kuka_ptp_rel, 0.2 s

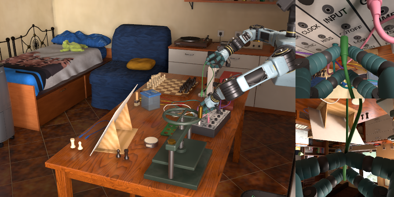R joints 93 55 -96 135 41 -42 -32, 471 -15 1142, 61 61 -50, -71 71 0, 0, tips 19 -5 109, 19 7 109, -19 7 129, -19 -7 129. L joints 62 32 -101 102 -155 40 146, 475 -21 869, 47 -48 -74, 69 72 -2, 5, tips 19 10 131, 19 -12 131, -19 -5 130, -19 6 130. Torso joints 777. Base. Camera 125 1833 1650, 34 -87 -36, -93 -36 0

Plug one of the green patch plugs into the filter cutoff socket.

L: GRIP(0.0)
